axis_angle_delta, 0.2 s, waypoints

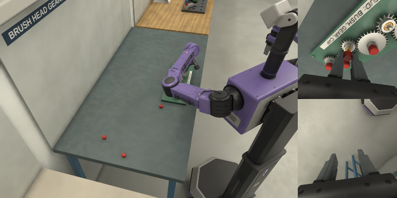R 362 -491 181, 0 0 -100, -9 100 0, 50. L 594 29 76, 29 -4 -95, 14 99 0, 21. Base. Camera -385 858 1063, 62 -34 -71, -50 -87 -1

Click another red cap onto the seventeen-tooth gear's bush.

right position: 0.0 0.0 0.0
left position: 0.0 0.0 -0.5; rotation: 0.31 0.51 0.80 0.1; gripper: 0.0
base: 0.0 0.0 0.0
